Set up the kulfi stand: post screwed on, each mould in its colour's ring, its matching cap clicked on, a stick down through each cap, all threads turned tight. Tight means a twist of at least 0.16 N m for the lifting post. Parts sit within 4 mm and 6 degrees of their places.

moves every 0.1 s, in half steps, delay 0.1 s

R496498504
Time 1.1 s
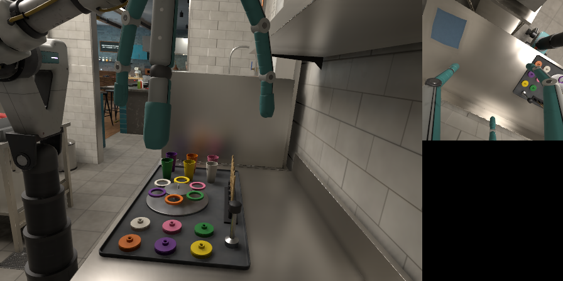C515 R495510310500600500508500600175t500404700i583548700m417548700e454455392

B500503500
B498512500
R498496506 B496524500
B495536500
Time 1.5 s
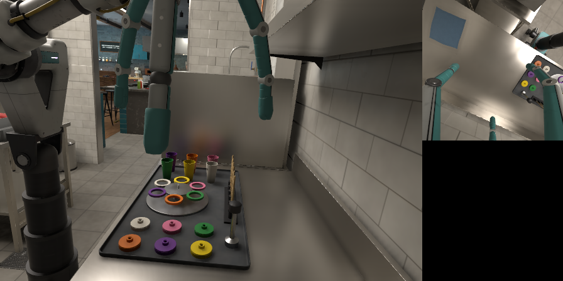C515 R495511313500600501508499600175t500404700i583548700m417548700e453455398

B494546500
B493554500
B492559500
R496496504 B491562500
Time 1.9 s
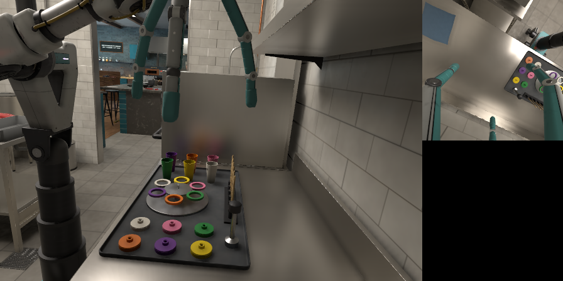C515 R494509339500600500508500600175t500404700i583548700m417548700e452455423

B491563500
B491562500
B492558500
B492553500
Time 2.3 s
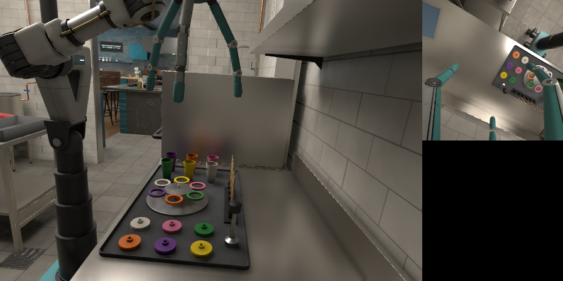C515 R492509367500600500508500600175t500404700i583548700m417548700e450455448

B494546500
B495537500
B496526500
B498514500
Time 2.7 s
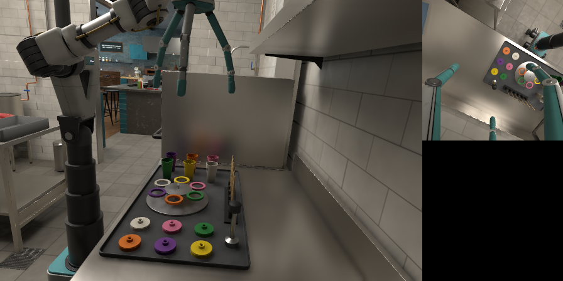C515 R491509384500600500508500600175t500404700i583548700m417548700e449456463

hold
hold
hold
hold
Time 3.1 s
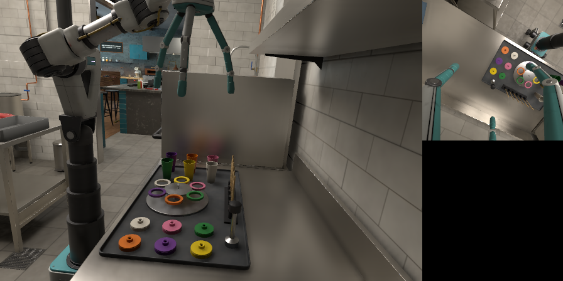C515 R491510382500600501508500600175t500404700i583548700m417548700e449456464

hold
hold
hold
hold
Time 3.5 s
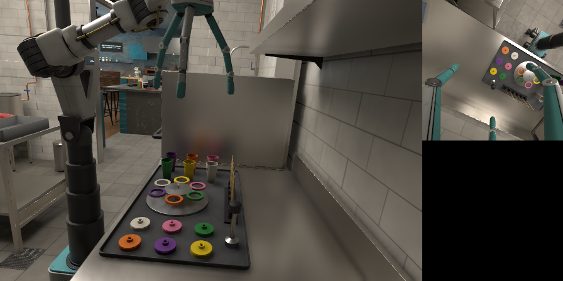C515 R491510384500600500508500600175t500404700i583548700m417548700e449455466

hold
hold
R485494491492504504500t500502500i498499500m502499500
R473488479485508511500t500508500i493496500m507496500
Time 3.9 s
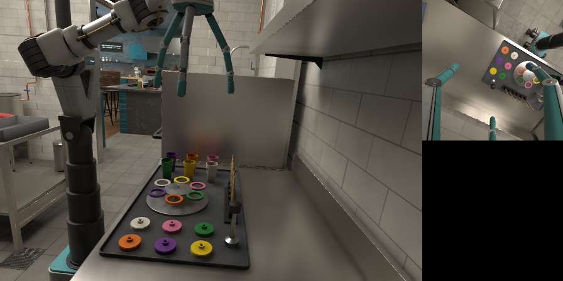C515 R490510383499600499508501600175t500404700i583548700m417548700e449456466

R456478464477514519500t500512500i490494500m510494500
R443470453469518526500t500511500i490495500m510495500
R429464440462524534500t500511500i491495500m509495500
R416458433454532539500t500511500i491495500m509495500
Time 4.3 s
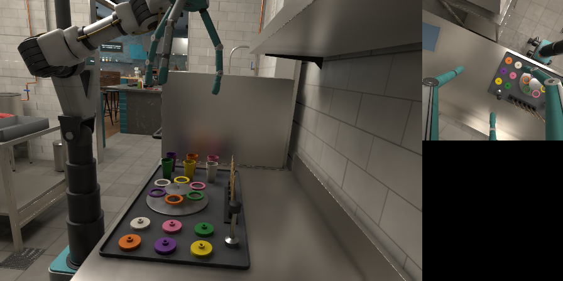C515 R481505374485598484517518597147t500420700i569540700m431540700e451459466

R408450431448538543500t500511500i491494500m509494500
R402446431444542545500t500511500i491494500m509494500
R400440437440546545500t500511500i491494500m510494500
R399438444434548546500t500511500i490495500m510495500
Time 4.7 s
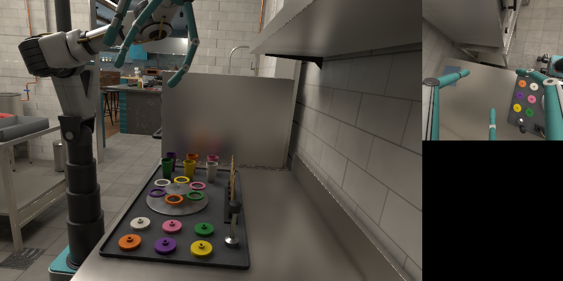C515 R463496361456582463529552580118t500436700i557533700m443533700e454468465

R403432455426550544500t500511500i490495500m510495500
R406428463420552546500t500511500i490495500m510494500
R413424477412550547500t500511500i490494500m510494500e518616469
R423422488406548547500t500512500i490494500m510494500
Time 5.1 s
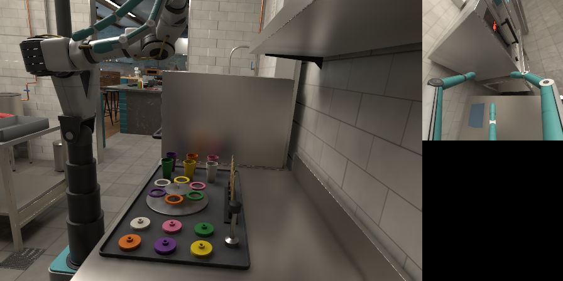C515 R445483352426547452529587540088t500451700i544526700m456525700e458484462

R438418503402542545500t500512500i490494500m510494500
R453412519398536546500t500510500i490494500m510494500
R474410532396528546500t500509498i488493498m512493498
R490410545392522548500t500502500i499499500m501499500
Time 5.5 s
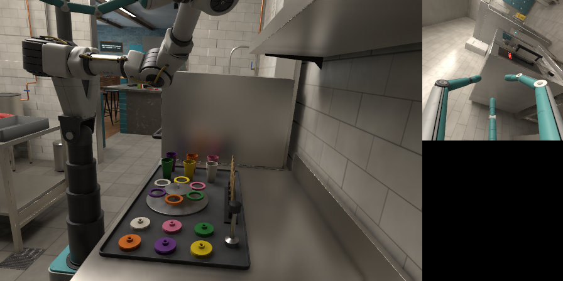C515 R435465354409498458507598480057t500465699i530518699m470517699e458507456

R511416555392514548500t500504499i496498499m504498499
R526424567393508550500t500499501i501501501m498501501e458614422
R542436574393502554500e449604417
R554448579395496558500
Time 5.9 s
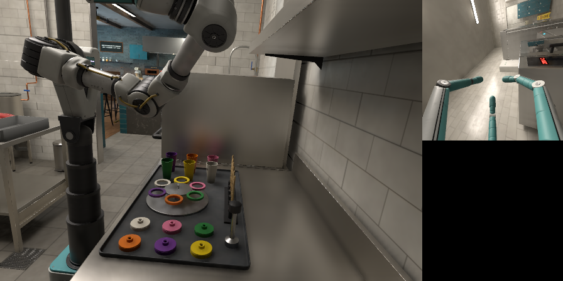C515 R439449365414452480481565427056t500466700i530517700m470517700e452527444

R567466580397490560500
R573482580401486564500
R581496584405484565500
R583506588410484567500
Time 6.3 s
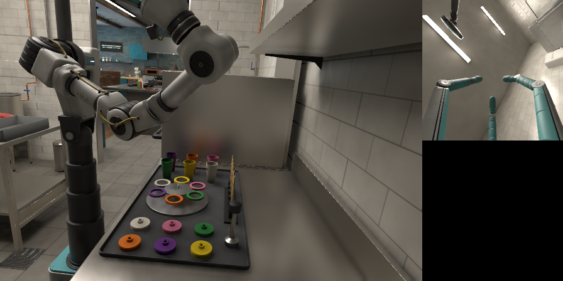C515 R453443381438423513474505404057t500465700i530518700m470517700e440541429

R583514594417484565500
R581520596423486564500
R580530598429488562500e444502429
R578538598431492560500e450490433
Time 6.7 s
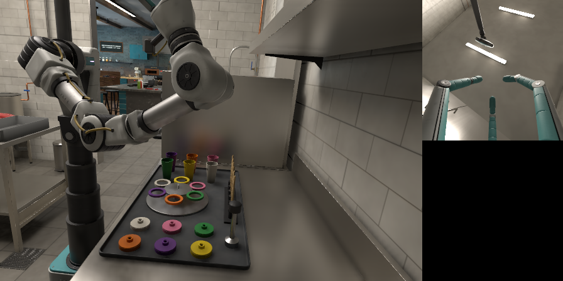C515 R470446398465418546491454411057t500465700i530518700m470517700e429545415

R575548596435494558500
R571556594435496556500
R567566588437498554500
R561574585437502552500
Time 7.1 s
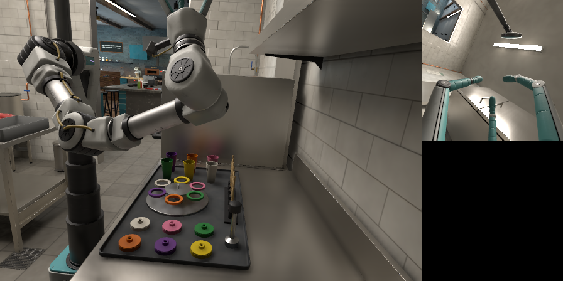C515 R484456416488433573514426435057t500465700i530518700m470517700e421542405

R556582579437506550500
R552588575436508546500
R550596567438510537500
R549602557440512531500
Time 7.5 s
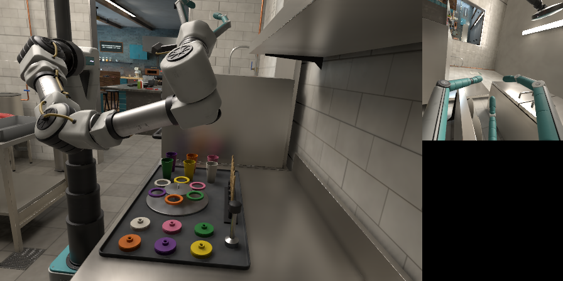C515 R495473429505463593534414463057t500465700i530518700m470517700e415536396

R547608547441514523500
R544612540441514517500e497466482
R542618530440512509500
R541620522438510503500
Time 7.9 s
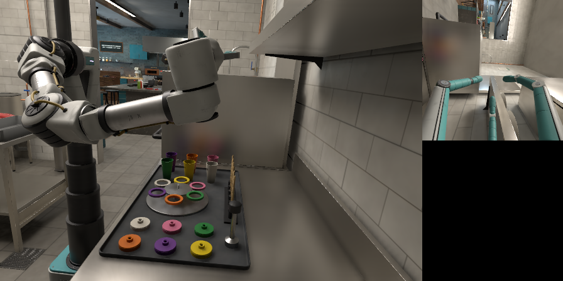C515 R504495437515496599543410490057t500465700i530518700m470517700e414531393

R541620514438508495500
R540620506435504490500
R540620498433496480500
R542618492428488472500
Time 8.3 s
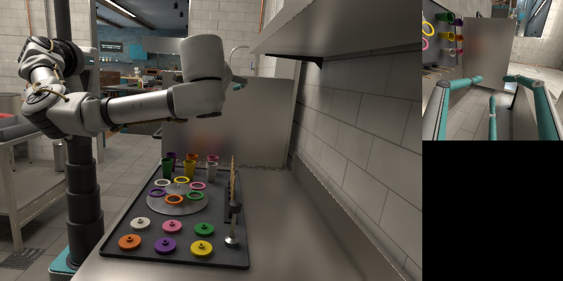C515 R512518437518531593538410522057t500465700i530518700m470517700e416525392

R543616484422478462500
R543612474415466457500
R538606460413454453500
R531600448415442453500
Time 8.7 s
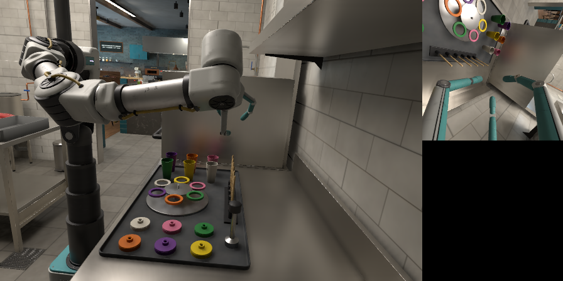C515 R519540432516566573510425565057t500465700i530518700m470517700e423517395

R523594441419430454500
R514586435422420458500
R508576433428412466500
R504570434432406472500
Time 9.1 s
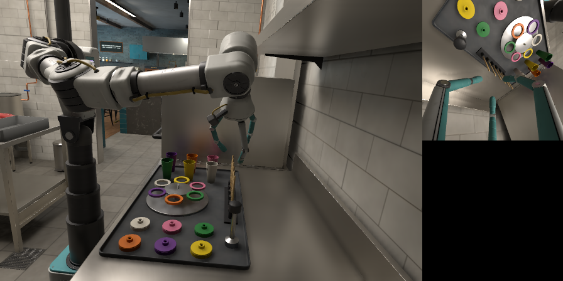C515 R523558419510590543461464584057t500465700i530518700m470517700e428511398

R500562436439402479500
R497556438445402485500
R495546446453408491500
R495536454462420496500
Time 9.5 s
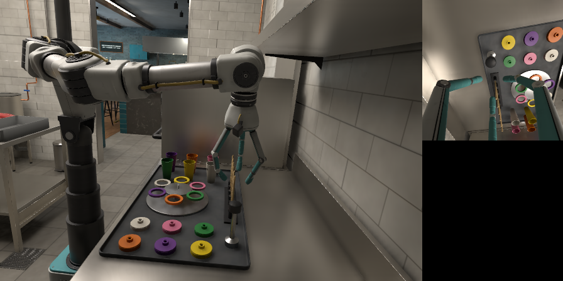C515 R523569406503599515417494556057t500465700i530518700m470517700e431508400

R494526464470436500500
R495516474478450501500
R495508484486470501500
R496502494492484500500
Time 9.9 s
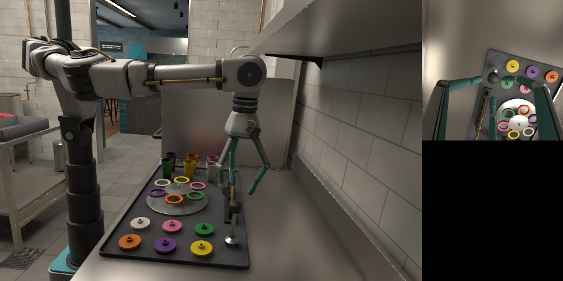C515 R522573399500600501404500527057t500465700i530518700m470517700e432507401

hold
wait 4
R496496504
R496494506
R494494508
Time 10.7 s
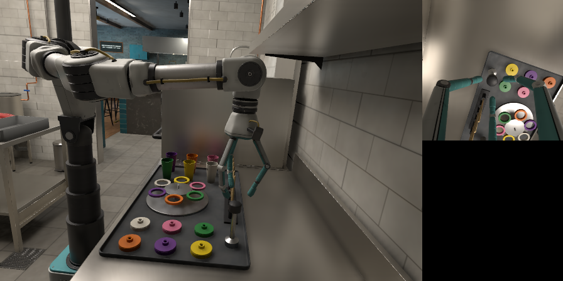C515 R522573399500600500403500525057t500465700i530518700m470517700e432507401

hold
R496496504
hold
hold
R498524504t500506500i495497500m505498500
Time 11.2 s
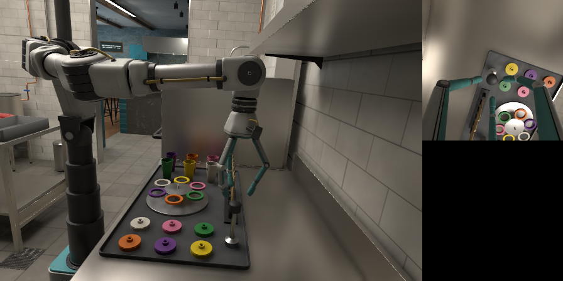C515 R522573400500600500403500525057t500465700i530518700m470517700e432507401

R498548504
R498560504t500506500i495497500m505497500
R498550504t500506500i495497500m505497500
R498532504t500506500i495497500m505497500
